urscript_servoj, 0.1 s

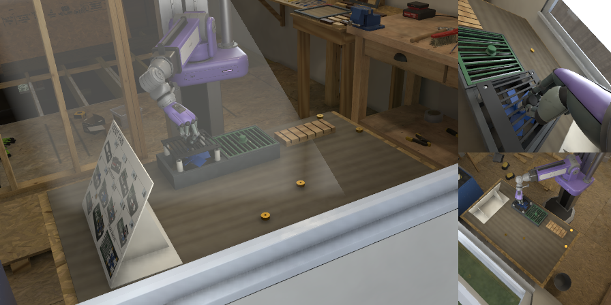R joints 27 86 38 36 -74 -73, 584 -146 133, -1 3 -100, 76 65 1, 16, tips 16 31 122, 24 62 123, 6 62 122, -8 28 65, -17 31 56. Torso joints 691. Base. Camera 2050 -363 870, -85 20 -48, 27 96 -7
servoj([0.4720, 1.4962, 0.038, 0.6358, -1.2919, -1.2817])
rq_move(211)
set_thumb([0.016, 0.031, 0.122])
set_index([0.024, 0.062, 0.123])
set_middle([0.006, 0.062, 0.122])
set_ring([-0.008, 0.028, 0.065])
set_little([-0.017, 0.031, 0.056])
set_torso([0.691])
set_base([0.000, 0.000, 0.0000])

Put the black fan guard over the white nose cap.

servoj([0.4723, 1.4874, 0.038, 0.6371, -1.2842, -1.2884])
rq_move(252)
set_thumb([0.018, 0.046, 0.117])
set_index([0.023, 0.054, 0.121])
set_middle([0.006, 0.056, 0.120])
set_ring([-0.008, 0.028, 0.064])
set_little([-0.016, 0.031, 0.057])
